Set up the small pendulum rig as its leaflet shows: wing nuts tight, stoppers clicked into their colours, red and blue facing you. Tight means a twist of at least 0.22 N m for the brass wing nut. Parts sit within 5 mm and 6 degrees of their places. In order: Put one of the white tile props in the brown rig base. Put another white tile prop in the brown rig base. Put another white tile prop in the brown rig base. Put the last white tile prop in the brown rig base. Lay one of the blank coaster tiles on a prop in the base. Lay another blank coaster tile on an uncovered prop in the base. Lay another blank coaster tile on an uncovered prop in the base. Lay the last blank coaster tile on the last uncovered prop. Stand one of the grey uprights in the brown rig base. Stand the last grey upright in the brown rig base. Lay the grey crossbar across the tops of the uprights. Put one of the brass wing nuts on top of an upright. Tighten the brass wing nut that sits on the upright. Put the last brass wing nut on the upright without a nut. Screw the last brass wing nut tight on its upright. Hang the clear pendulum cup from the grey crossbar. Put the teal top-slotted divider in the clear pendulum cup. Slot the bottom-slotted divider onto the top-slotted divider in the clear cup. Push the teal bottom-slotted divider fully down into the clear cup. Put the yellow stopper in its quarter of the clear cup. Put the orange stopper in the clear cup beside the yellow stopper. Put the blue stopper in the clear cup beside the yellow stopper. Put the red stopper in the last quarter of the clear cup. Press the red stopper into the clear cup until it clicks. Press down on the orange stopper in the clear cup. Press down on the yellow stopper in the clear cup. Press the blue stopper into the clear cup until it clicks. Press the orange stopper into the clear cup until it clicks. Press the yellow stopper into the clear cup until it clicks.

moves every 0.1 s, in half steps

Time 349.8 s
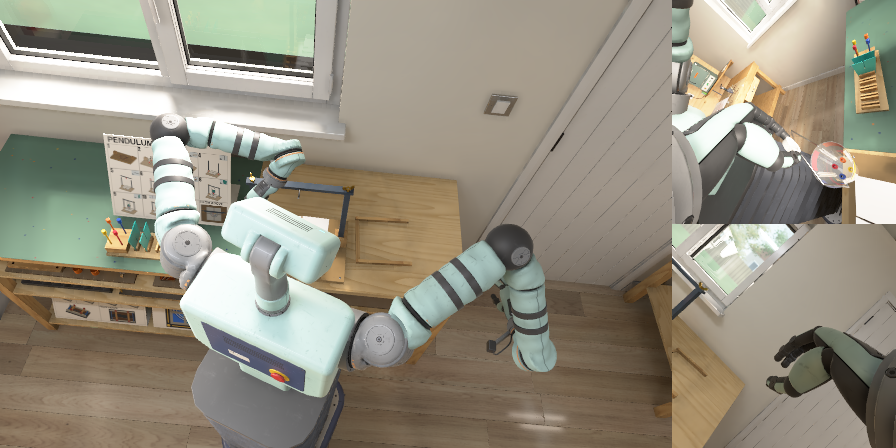C558 R617774378493577564492436576022t512522604i520556605m505557605e595700366 L463782436499600500578501562011t513477605i512444605m505462552e415720448

L548520495500536498500
L545520502502538498500
L544518508502538498500
L544516514500538500500
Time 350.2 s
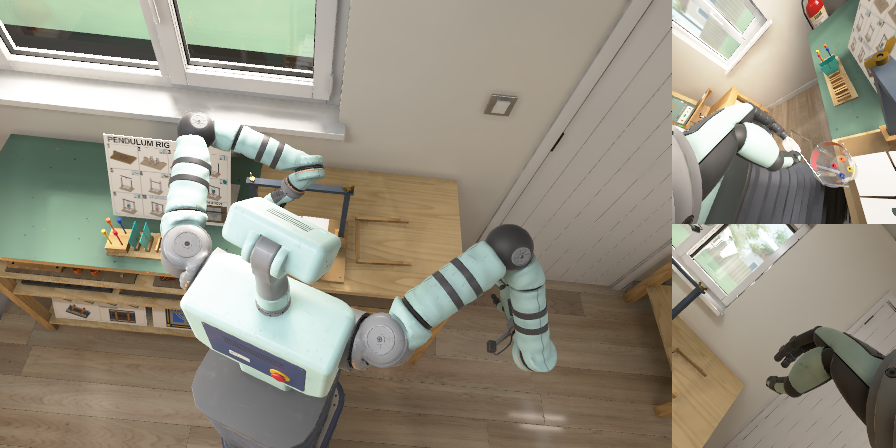C558 R617774378493577564492436576022t512522604i520556605m505557605e595700366 L474787437500600500593500538011t513477605i512444605m505462552e430720449

L543516518500538500500
L540512524502538498500
L539510531502538498500
L536510537500538498500
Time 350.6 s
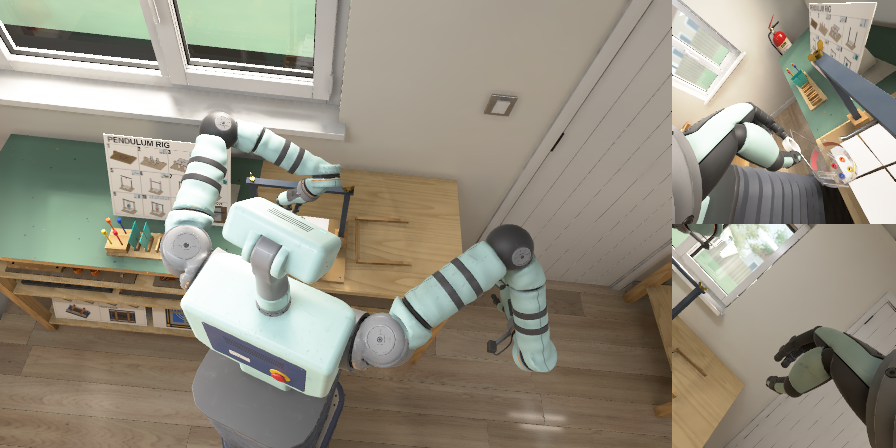C558 R617774378493577564492436576022t512522604i520556605m505557605e595700366 L484791443499600500600501509011t513477605i512444605m505462552e443718448

L530506540500534498500
L518502526502520500500
hold
L496496501502502498500t500489497i502511497
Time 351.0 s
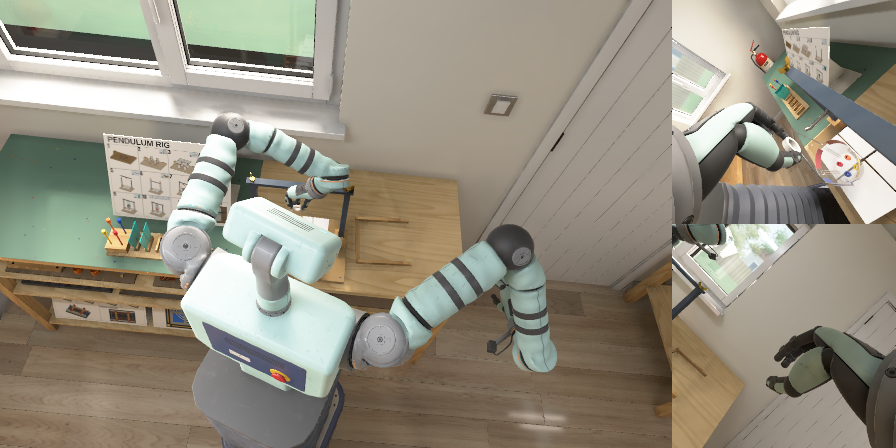C558 R617774378493576564492436576022t512522604i520556605m505557605e595700366 L489792448499600500600501493011t513477605i512444605m505462552e448716447

hold
hold
hold
hold
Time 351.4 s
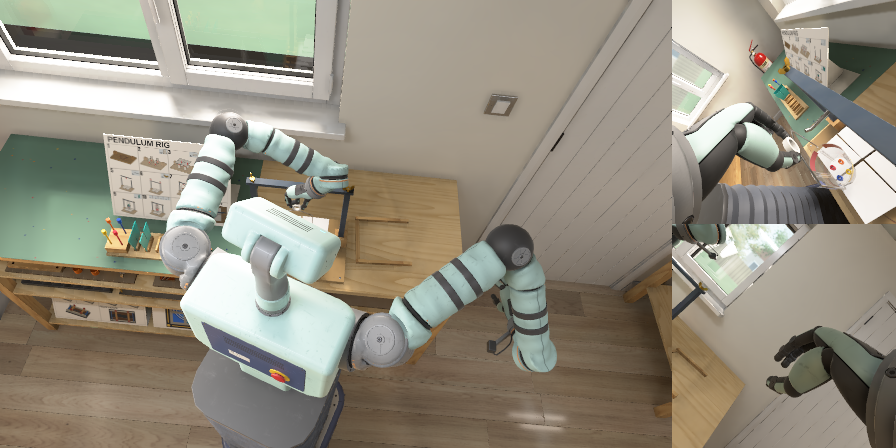C558 R617774378493576564492436576022t512522604i520556605m505557605e595700366 L489792448500600500600500492011t512477605i513444605m505462552e448716447

hold
hold
L496498499
hold
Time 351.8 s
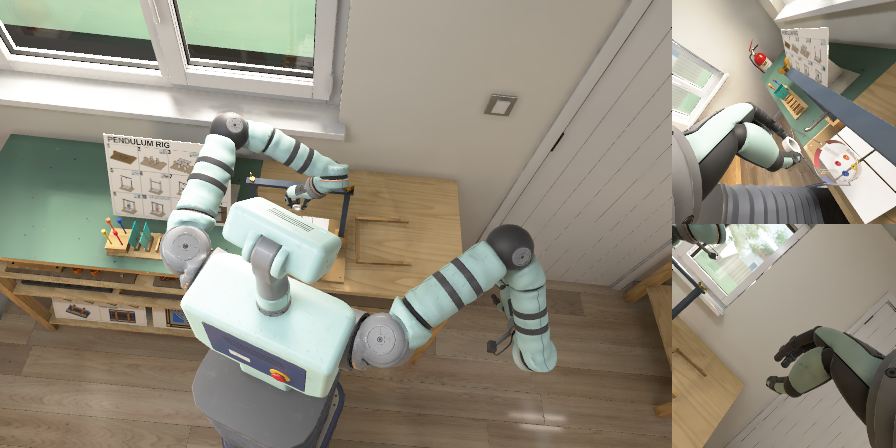C558 R617774378493576564492436576022t512522604i520556605m505557605e595700366 L489792448500600500600500492011t512477605i513444605m505462552e448716447

hold
hold
L497496510500496500500
L497494523500494500500
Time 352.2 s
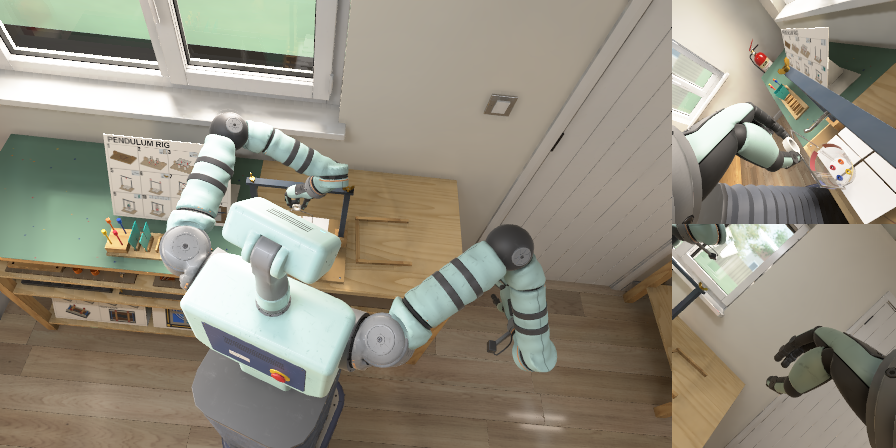C558 R617774378493576564492436576022t512522604i520556605m505557605e595700366 L489792449500600500600500493011t512477605i513444605m505462552e448716447

L498494527500494500500
L500496526
L500496524
L499496522
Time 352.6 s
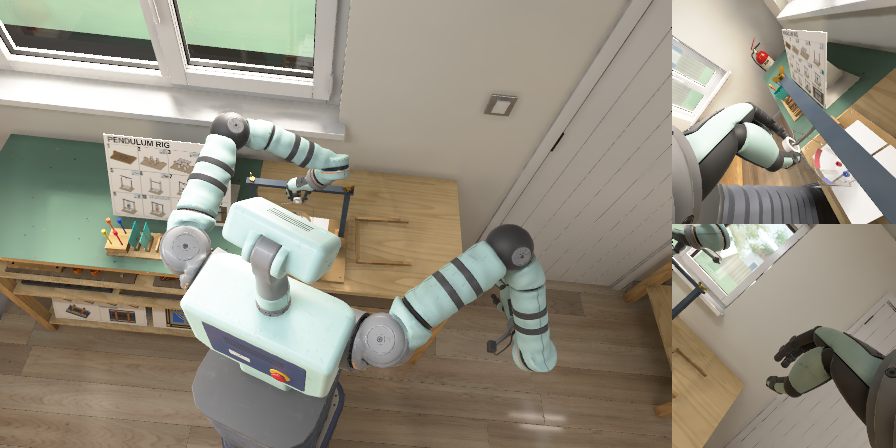C558 R617774378493576564492436576022t512522604i520556605m505557605e595700366 L489792456499600500600501496011t512477605i513444605m505462552e448716447

L499498520
L499500518
L498504512
L497508508
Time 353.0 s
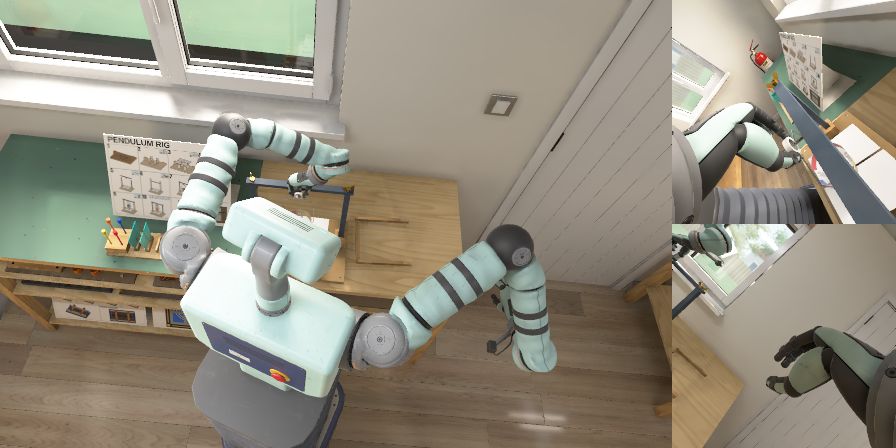C558 R617774378493576564492436576022t512522604i520556605m505557605e595700365 L489793460500600500600500496011t512477605i513444605m505462552e449716447

L496506503
L498504500t502489497
L498502498
Lt502492498i501508498
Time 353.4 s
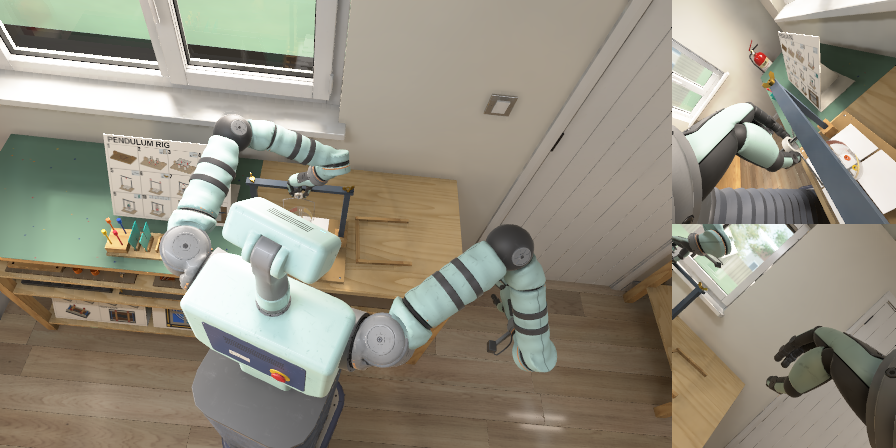C558 R617774378493576564492436576022t512522604i520556605m505557605e595700366 L490794460500600500600500496011t512477605i513444605m505462552e450717447

Lt500497499i500503499
Lt499500500i500499500
Lt499501500i500499500
Lt500502500i501498500
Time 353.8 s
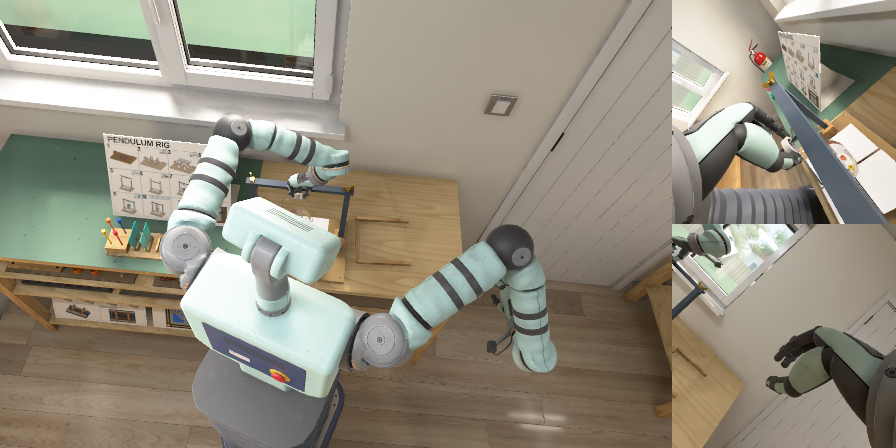C558 R617774378493576564492436576022t512522604i520556605m505557605e595700366 L490794460500600500600500496014t512478605i513442605m505462552e450718447

Lt500502500i500498500
Lt500507500i500495500m500500502
Lt501508500i500494500m500501505
Lt501506500m500502506
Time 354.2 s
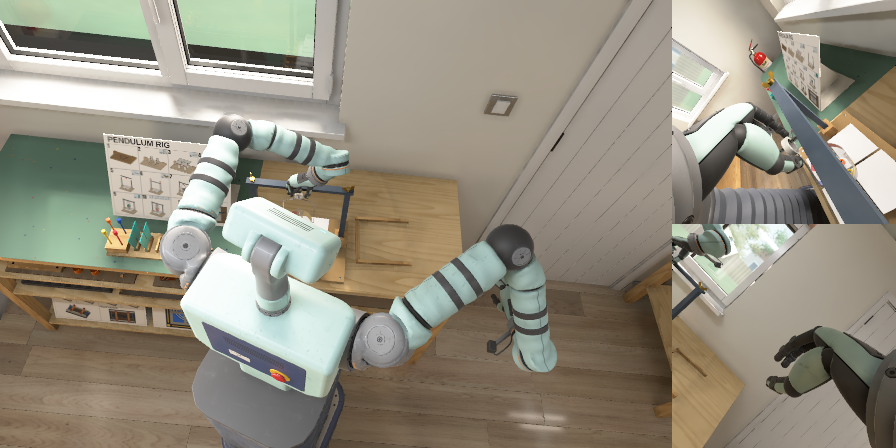C558 R617774378493576564492436576022t512522604i520556605m505557605e595700366 L490794460500600500600500496022t512484605i513437605m505463555e450718447

Lm500501506
Lm500500505
hold
hold
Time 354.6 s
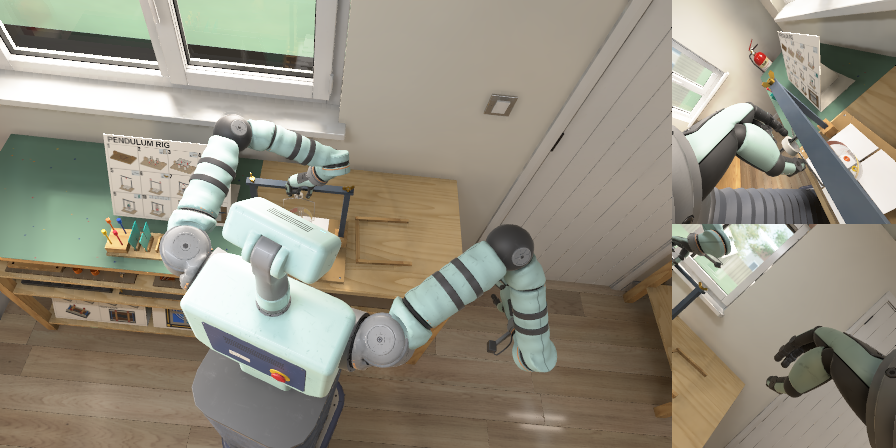C558 R617774378493576564492436576022t512522604i520556605m505557605e595700366 L490794460500600500600500496025t512487605i513435605m505464561e450718447

L496498499
hold
hold
hold
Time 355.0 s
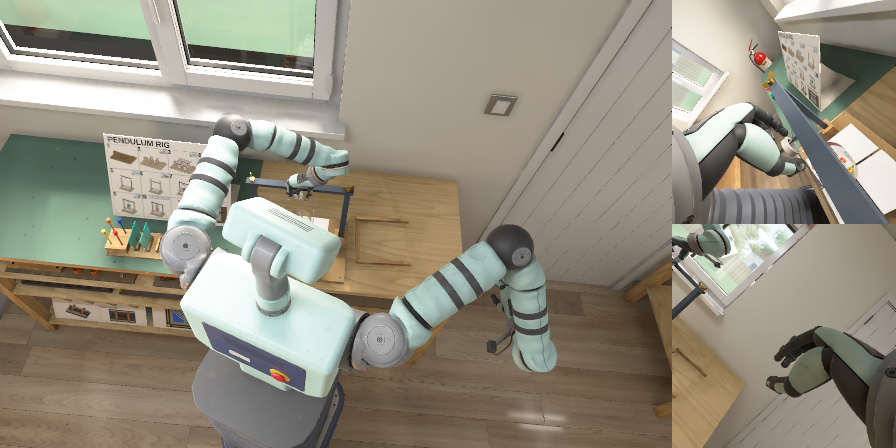C558 R617774378493576564492436576022t512522604i520556605m505557605e595700366 L489794460500600500600500496025t512487605i513435605m505464562e449718447

hold
hold
Lm500500501
hold
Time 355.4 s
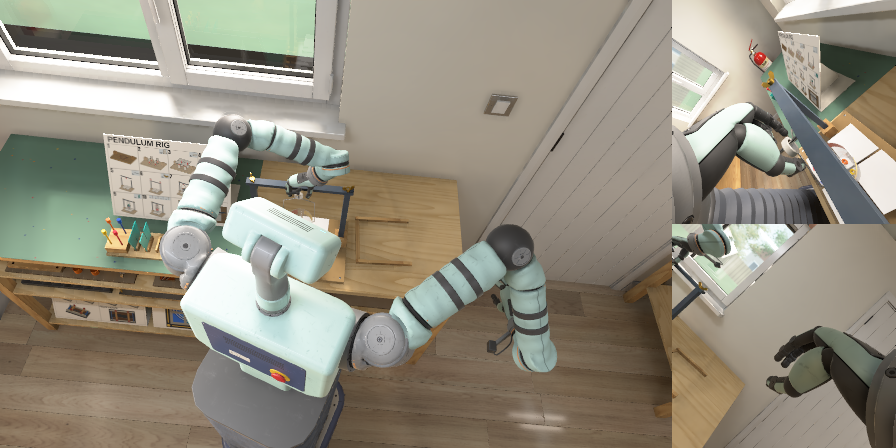C558 R617774378493576564492436576022t512522604i520556605m505557605e595700366 L489794460500600500600500496025t512487605i513435605m505464562e449718447

hold
hold
hold
hold
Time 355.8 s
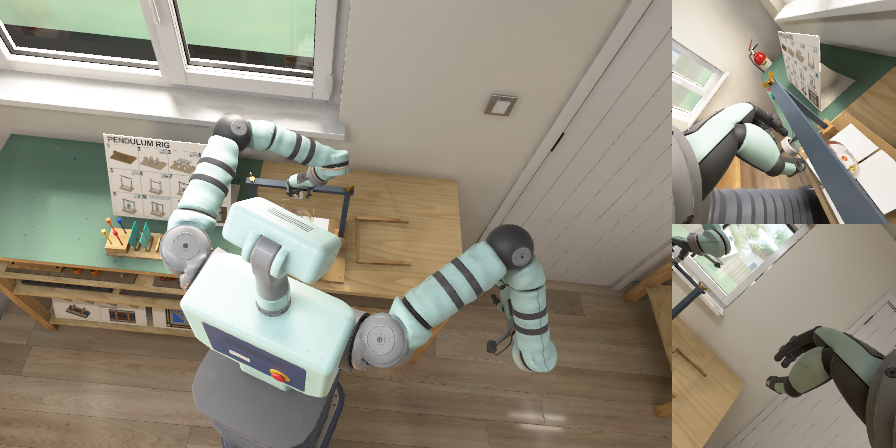C558 R617774378493576564492436576022t512522604i520556605m505557605e595700366 L489794460500600500600500496025t512487605i513435605m505464563e449718447

hold
hold
hold
hold
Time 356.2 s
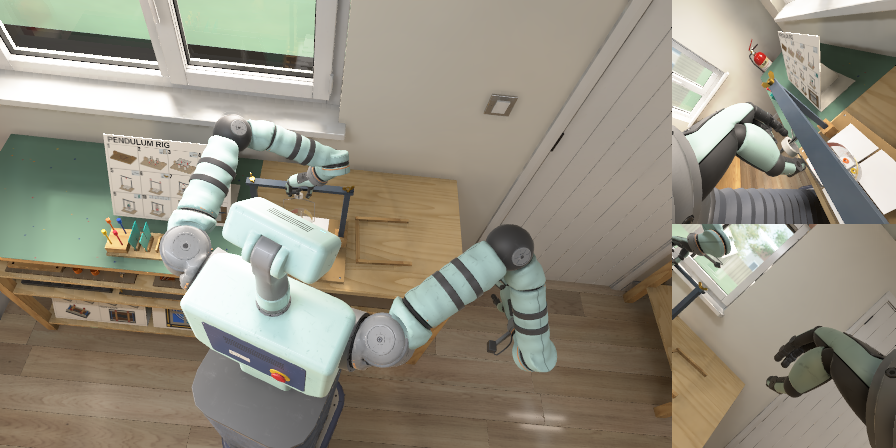C558 R617774378493576564492436576022t512522604i520556605m505557605e595700366 L489794460500600500600500496025t512487605i513435605m505464563e449718447

hold
hold
hold
hold
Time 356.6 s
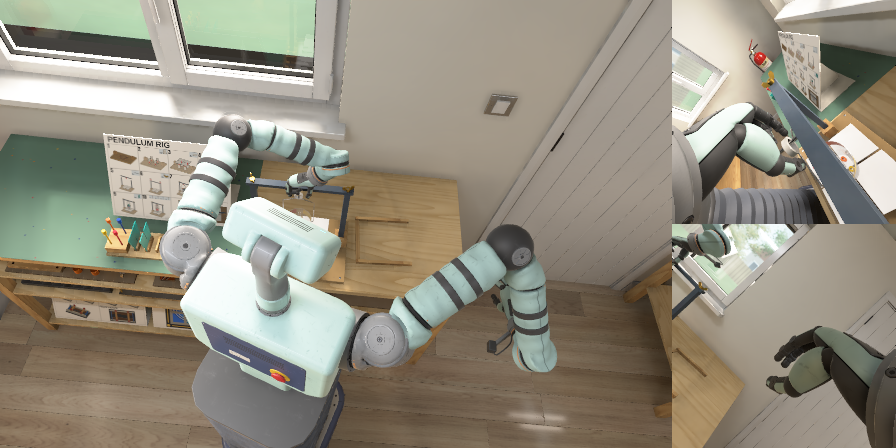C558 R617774378493576564492436576022t512522604i520556605m505557605e595700366 L489794460500600500600500496025t512487605i513435605m505464563e449718447

hold
hold
hold
hold
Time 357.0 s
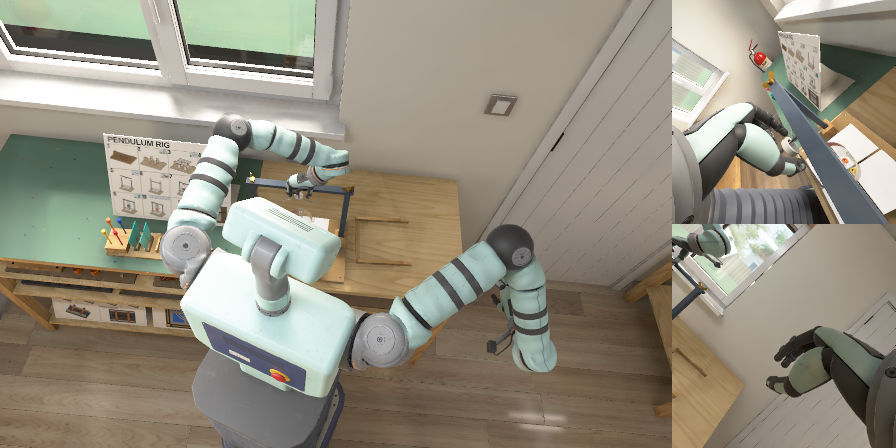C558 R617774378493576564492436576022t512522604i520556605m505557605e595700366 L489794460500600500600500496025t512487605i513435605m505464563e449718447

L498476498
L498454498
L495446497
L489446494
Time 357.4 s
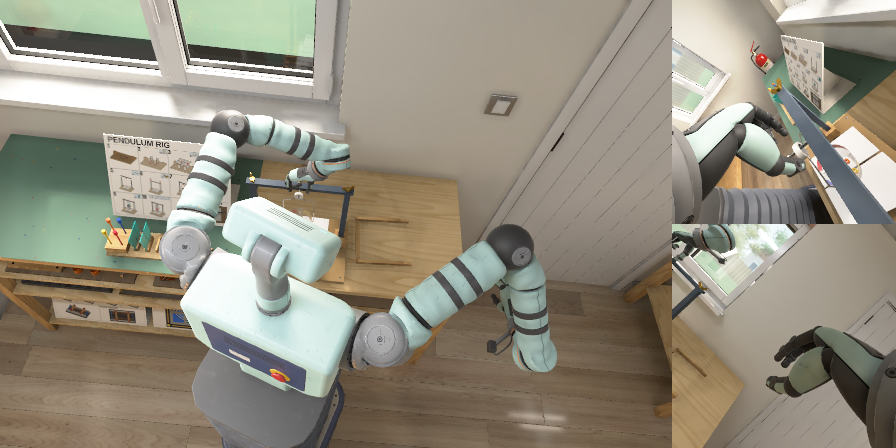C558 R617774378493576564492436576022t512522604i520556605m505557605e595700365 L489787460500600500600500496025t512487605i513435605m505464563e448712446

L469448482e465468497
L447452471
L434458463
L434464463
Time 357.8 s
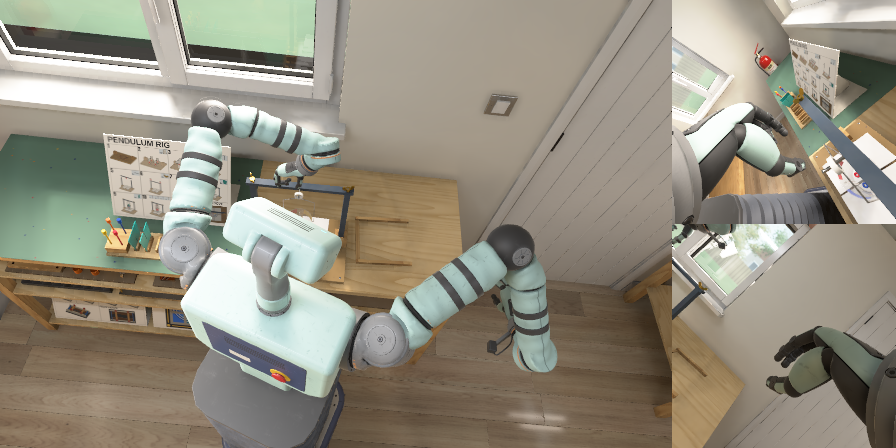C558 R617774378493576564492436576022t512522604i520556605m505557605e595699366 L480777455500600501600500496025t512487605i513435605m505464563e437704445

L456478476
L484492490
hold
hold
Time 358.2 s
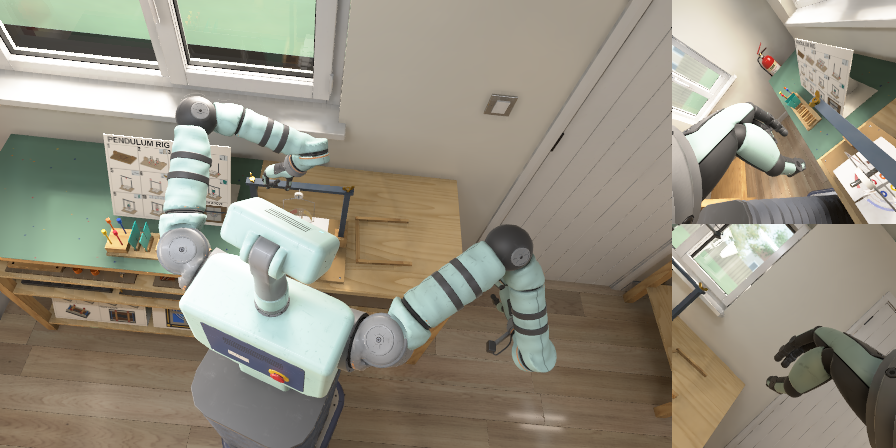C558 R617774378493576564492436576022t512522604i520556605m505557605e595700366 L475774452500600500600500496025t512487605i513435605m505464563e432702444

hold
hold
B499504500
B495514500
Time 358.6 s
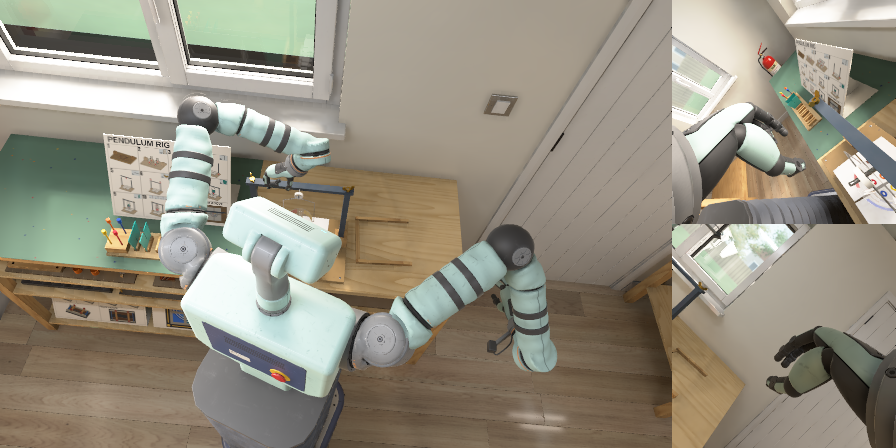C558 R617774378493576564492436576022t512522604i520556605m505557605e595700366 L475774452499600500600501496025t512487605i513435605m505464563e432702444

B490527499
B486540498
B483549498
B482553499
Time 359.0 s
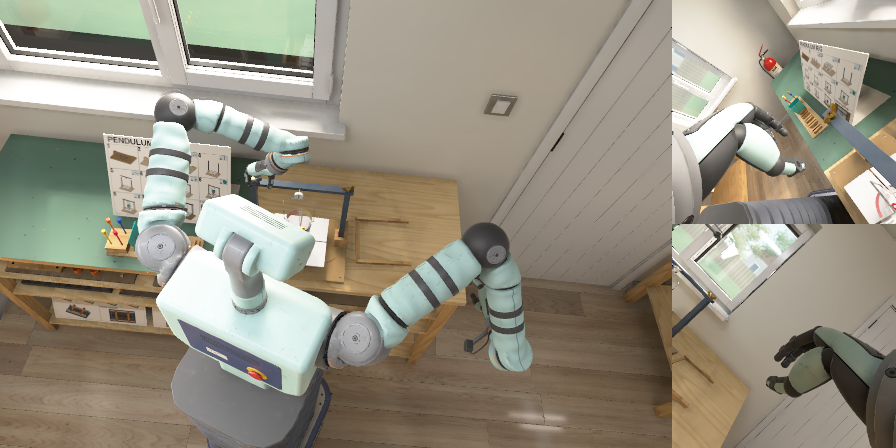C558 R600774378493576564492435576022t512522604i520556605m505557605e577699367 L458774453499600500600501496025t512487605i513435605m505464563e414702446

B482551499
B484546498
B487536498
B492523499
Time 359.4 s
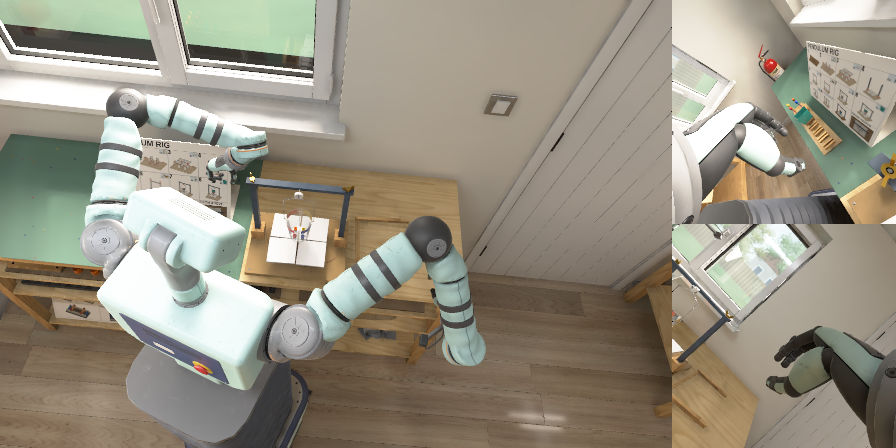C558 R576773380495577564492436576022t512522604i520556605m505557605e557700368 L435774455500600500600500495025t512487605i513435605m505464563e395702447

B497509500
hold
hold
hold
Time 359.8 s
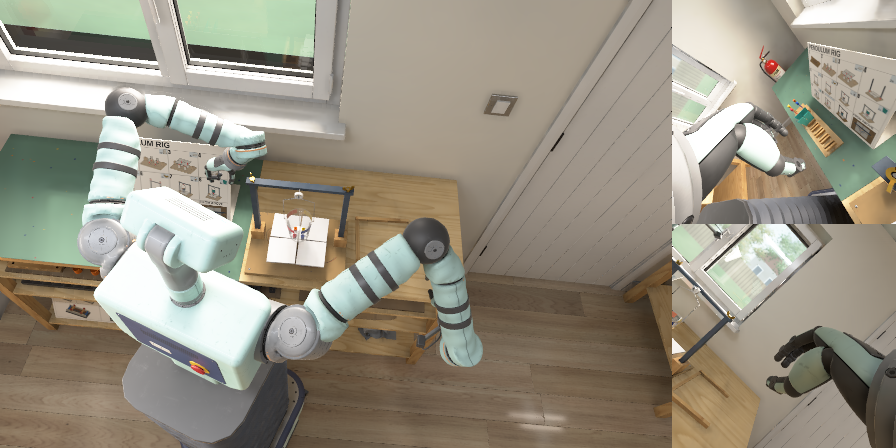C558 R577774380494576564493436576022t512522604i520556605m505557605e554700368 L436774455499600500600501495025t512487605i513435605m505464563e393702448

hold
hold
hold
hold
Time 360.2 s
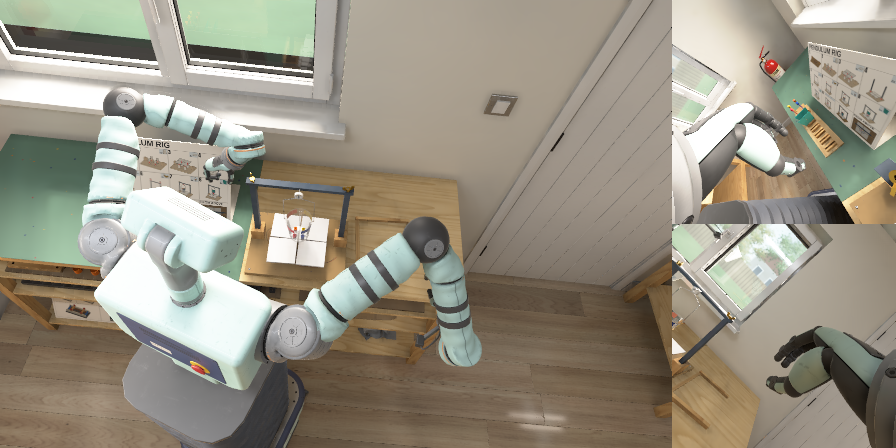C558 R575773380494576564492436576022t512522604i520556605m505557605e554699368 L434774455500600500600500495025t512487605i513435605m505464563e392702448

hold
hold
Li500499500
Lt500503500i500495501m500500504
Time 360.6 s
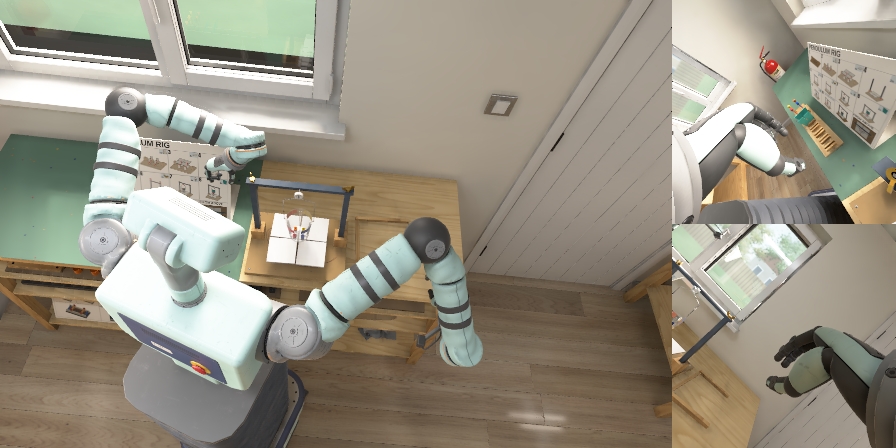C558 R577774380494576564492436576022t512522604i520556605m505557605e554700368 L435774455499600500600501495025t512487605i513435605m505464563e392702448

Lt500510501i502488501m499495520
Lt500518500i504484500m499475537
Lt500519498i505482498m500455535
Lt500514498i505488498m501457520
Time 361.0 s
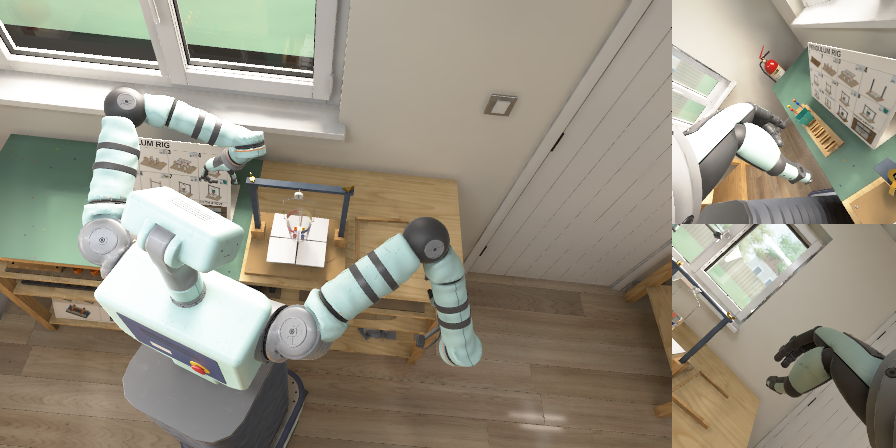C558 R576774380494576564492436576022t512522604i520556605m505557605e554700368 L435774455500600500600500495061t512503605i517417606m504441600e392702448

Lm501470505
Lm501485500
hold
hold
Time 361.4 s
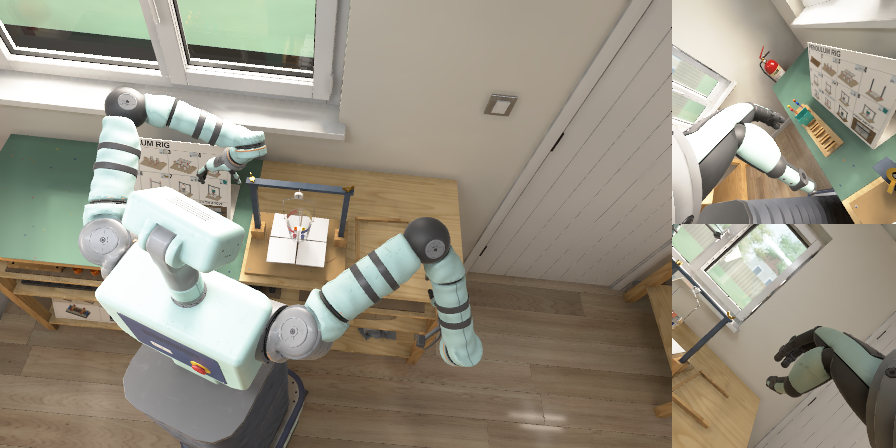C558 R576774380494576564492436576022t512522604i520556605m505557605e554700368 L435774455500600500600500495081t512511603i520411604m505411605e392702448

hold
hold
hold
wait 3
L507478479487492496500t500490501i500508501m500505500
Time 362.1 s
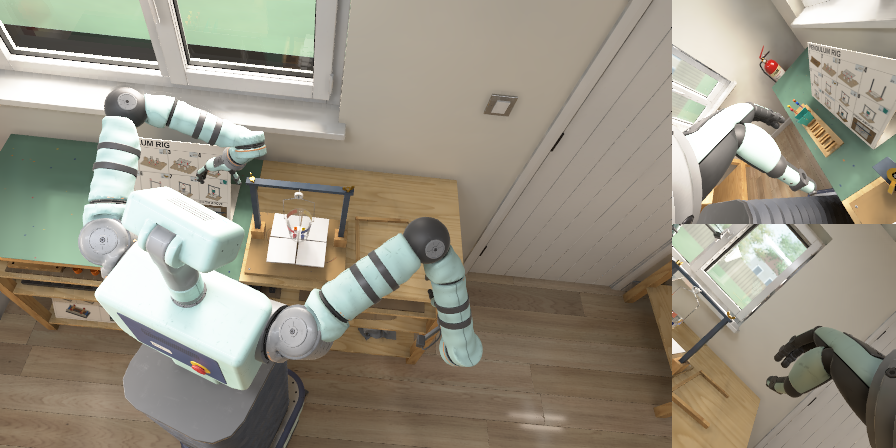C558 R576774380494576564492436576022t512522604i520556605m505557605e554700368 L435774454500600499600500496081t512510603i520412604m506410605e392702448

L517460461473482494500t500484501i500514501m500511500
L520458455469478492500t500485501i500514500m500512500
L522460456469478492500t500487500i500511500m500512500
L522462458469478492500t500487500i500512500m500512500
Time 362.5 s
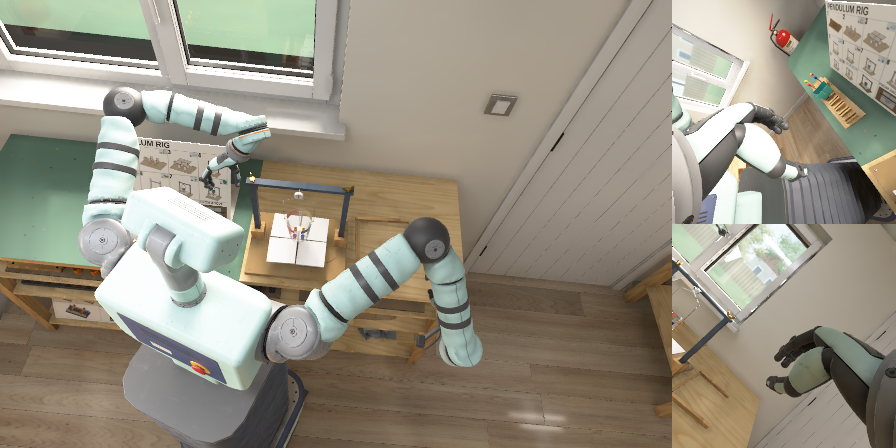C558 R576774380494576564492436576022t512522604i520556605m505557605e554700368 L441765444508597477599495513052t512492604i520429605m505425605e392701447

L522466458471476492500t500487500i500512500m500512500
L523470462471476492500t500489500i500512500m500512500
L523474464471474492500t500490500i500512500m500512500
L521478467473472494500t500491500i500505500m500512500
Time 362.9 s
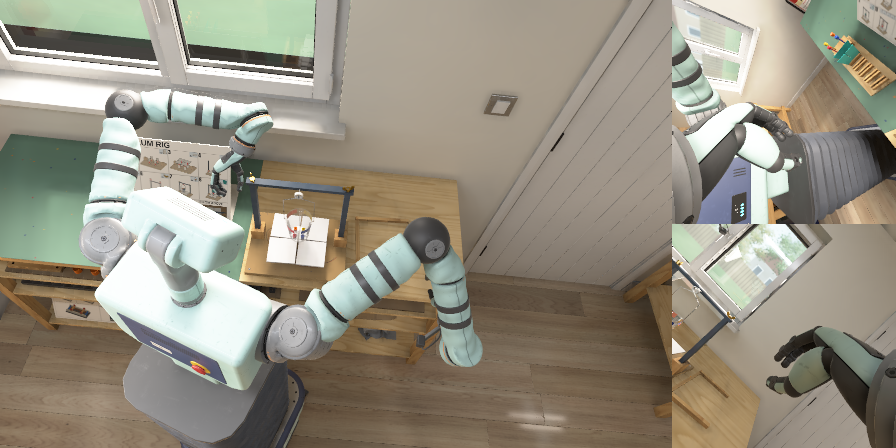C558 R576774380494576564492436576022t512522604i520556605m505557605e554700368 L447758436519589459594495533023t512478605i520444606m505440605e391705449

L520482469475472496500t500497500i500506500m500507500
L520488473475472496500t500497500m500505500
L523492476475470498500t501497499i500503499m500502499
L521498479478468499500t502484495i499507497m499508497
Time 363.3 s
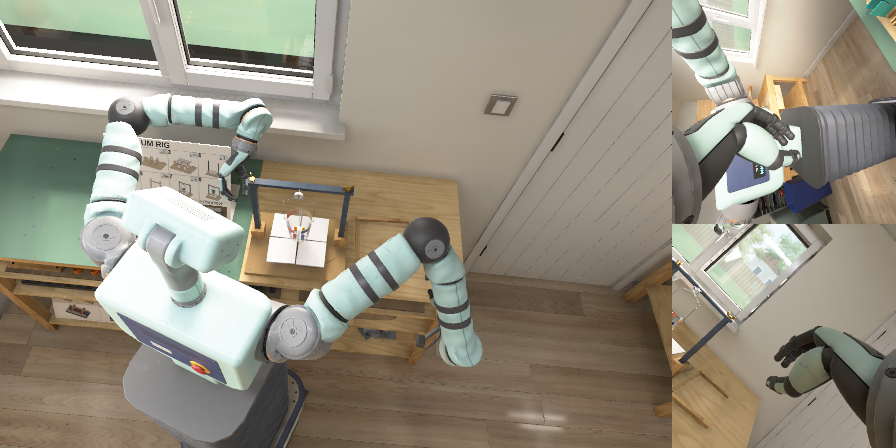C558 R576774380494576564492436576022t512522604i520556605m505557605e554700368 L453756430531581450585501553013t513473604i520449605m505447605e390713451

L519502481482466501500t501497499i500502499m500502499
L520506483482466501500t501490497i499506499m500505499
L520510485484464502500t502484493i499509498m500508497
L518512487484464504500t499506502i501496501m500498501
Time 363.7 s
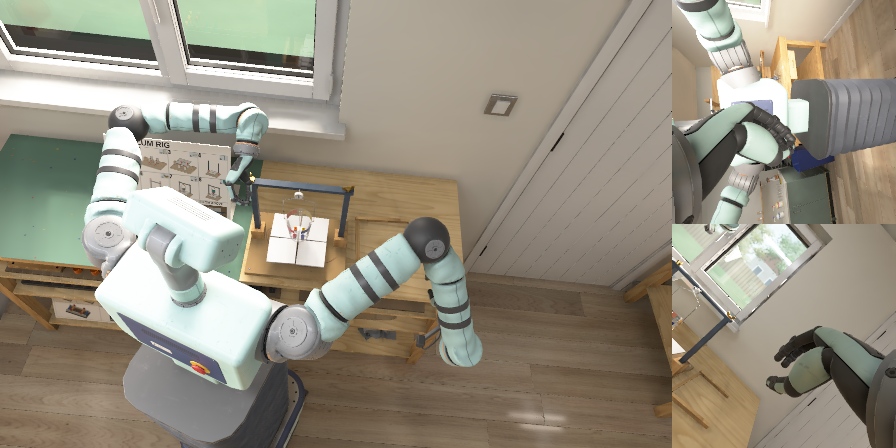C558 R576774380494576564492436576022t512522604i520556605m505557605e554700368 L459758427543575450567510573000t514461600i519454604m505455602e387721453

L519514489485466506500i501494502
L519514491487466508500m500494503
L519516493489464508500
L519516495487464508500
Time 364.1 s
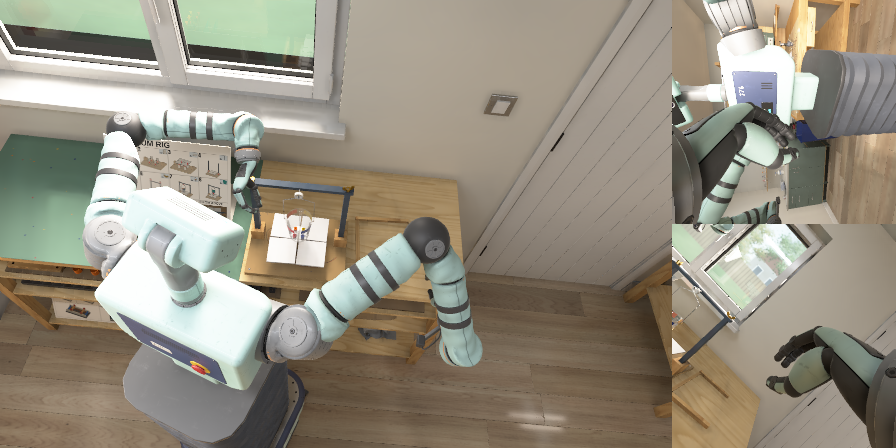C558 R576774380494576564492436576022t512522604i520556605m505557605e554700368 L464762425551573455545522587011t513472604i520449606m505448605e384727454

L519514495487466510500
L520514497487466510500
L520514497487466510500
L520512497487466510500
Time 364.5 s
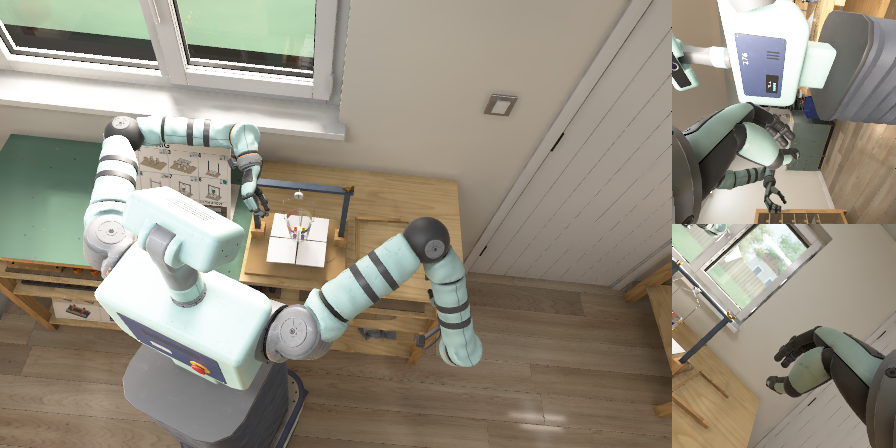C558 R576774380494576564492436576022t512522604i520556605m505557605e554700368 L469765425556573461519534592011t513473604i520449606m505448606e381731454

L518510499487466510500
L518510501485466510500
L521508503485466510500
L521506503483468509500
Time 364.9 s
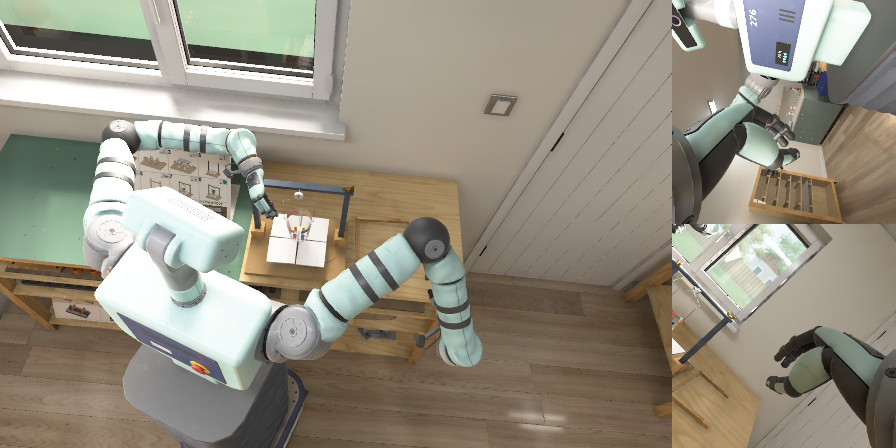C558 R576774380494576564492436576022t512522604i520556605m505557605e554700368 L474768426559574468492545589011t513473604i520449606m505448606e378735454

L519504503483468509500
L519502505483468509500
L519502507483468507500
L520500509483468507500
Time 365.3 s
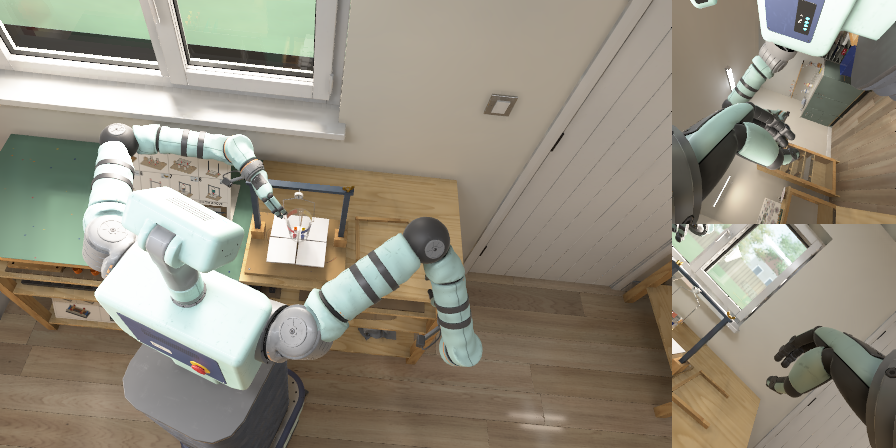C558 R576774380494576564492436576022t512522604i520556605m505557605e554700368 L480769428561574472469555577011t513473604i520449606m505448606e376737453

L518498512481466507500
L518496514481468505500
L516494514481468505500
L516494514480468503500
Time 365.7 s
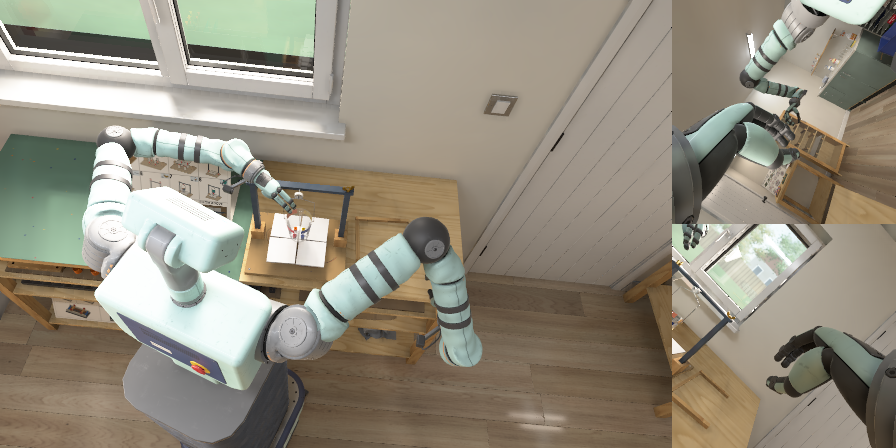C558 R576774380494576564492436576022t512522604i520556605m505557605e554700368 L484769432564573476449564557011t513473604i520449606m505448606e374739453

L514494516480468503500
L515492518478468503500
L513490520478470501500
L511490523480470499500
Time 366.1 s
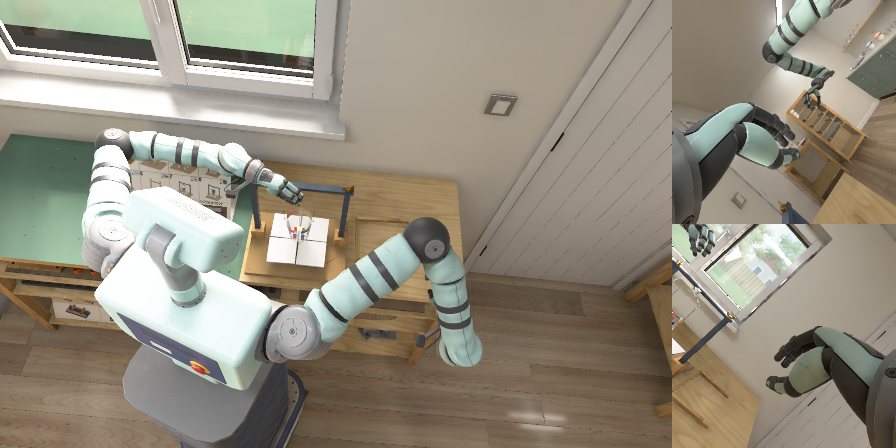C558 R576774380494576564492436576022t512522604i520556605m505557605e554700368 L488767436568571480437570533011t513473604i520449606m505448606e373741452

L510488525480468499500
L508488525477468497500
L506488525477470497500
L504486528477470497500
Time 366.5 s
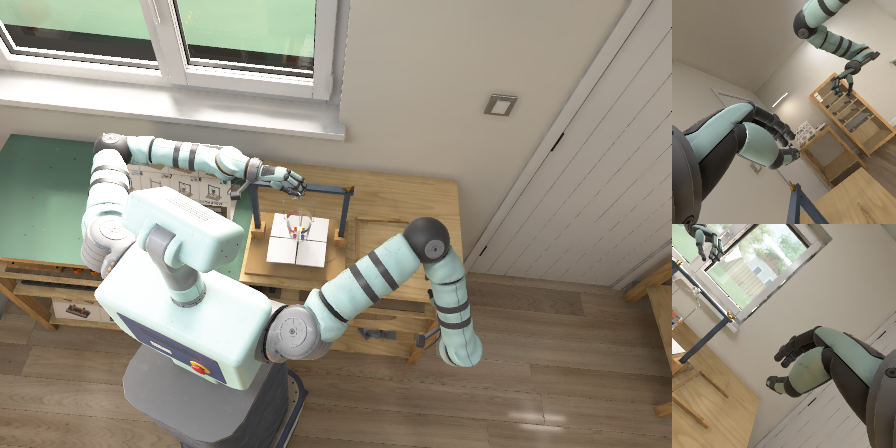C558 R576774380494576564492436576022t512522604i520556605m505557605e554700368 L490765443573567484433574505011t513473604i520449606m505448606e371745451

L502484530479468495500
L500486530479468495500
L498488529479472495500
L496492517487482496500
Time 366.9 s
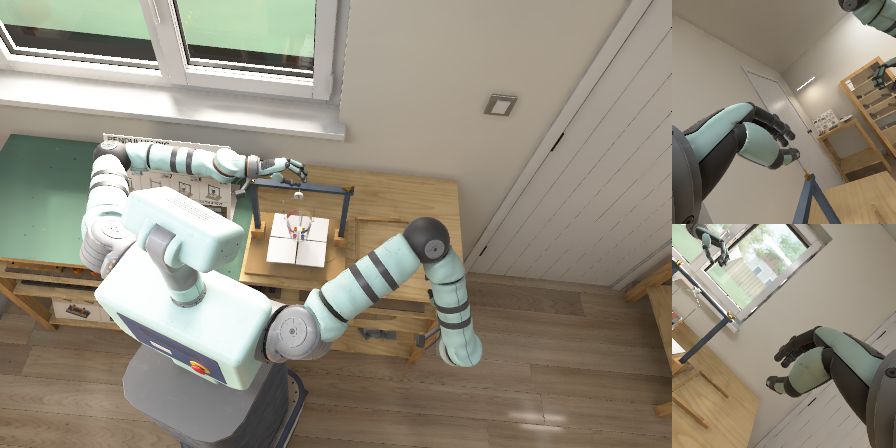C558 R576774380494576564492436576022t512522604i520556605m505557605e554700368 L491763450577563490437575479011t513473604i520449606m505448606e369750450

hold
L498496500
hold
L498496500500498500500
